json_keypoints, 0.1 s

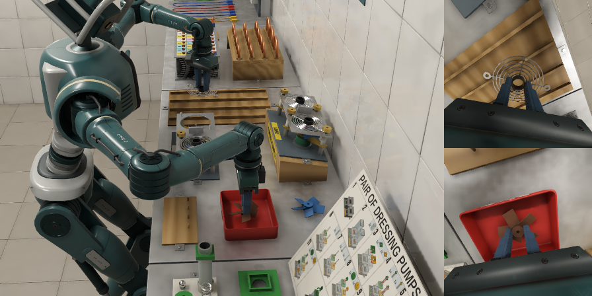R 431 -324 41, -1 -1 -100, 6 100 -1, 25. L 376 329 92, -1 1 -100, -66 75 1, 27. Base. Camera 223 -1543 942, 10 86 -51, 99 -12 0
{"right": {"points": [431.6, -322.9, 161.4, 429.5, -346.4, 41.6, 432.0, -301.9, 41.2]}, "left": {"points": [376.7, 327.9, 211.9, 360.1, 346.6, 92.2, 391.0, 311.5, 91.6]}, "base": [0.0, 0.0, 0.000]}

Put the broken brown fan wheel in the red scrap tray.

{"right": {"points": [430.1, -322.6, 152.6, 429.6, -334.0, 32.8, 430.8, -314.0, 32.5]}, "left": {"points": [376.5, 327.7, 212.3, 368.8, 336.4, 92.4, 382.1, 321.4, 92.2]}}
